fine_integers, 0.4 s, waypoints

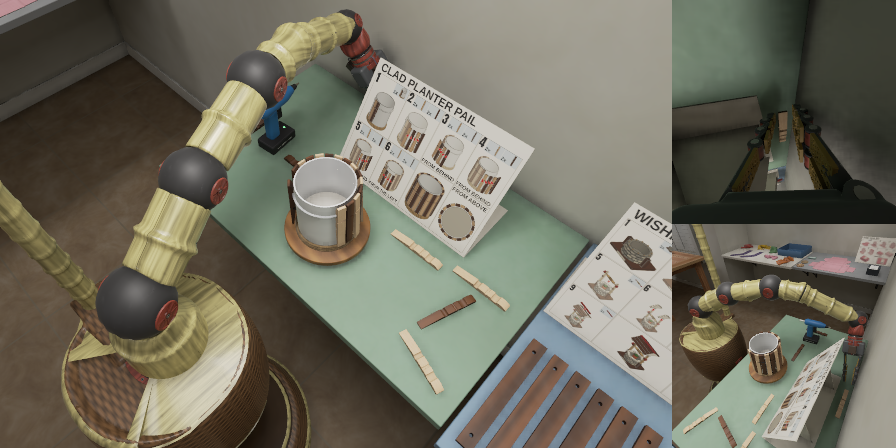R 870 100 48, 19 -55 -81, 98 4 20, 27. Base. Camera 23 -472 1001, 40 38 -83, 69 -72 0
86995,10028,4772,18217,17861,-3537,2742,0,0,0

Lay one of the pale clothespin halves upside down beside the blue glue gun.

87276,2934,3456,18195,17858,-3533,2743,6,-3,-3
